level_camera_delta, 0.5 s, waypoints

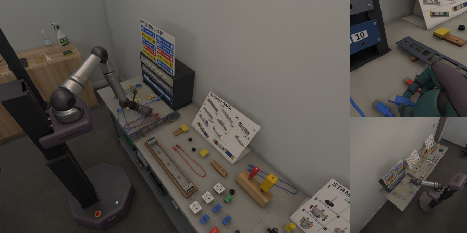R -181 1025 1097, 24 80 56, 92 0 -39, 3, tips 15 34 124, 16 58 126, 7 45 65, -10 42 58, -22 41 52. Base. Camera 1842, 2 70 71, 100 -2 0

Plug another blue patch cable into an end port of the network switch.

R524477515500544500497t501512497i502488496m500500499r499501499l500500499 B500500500
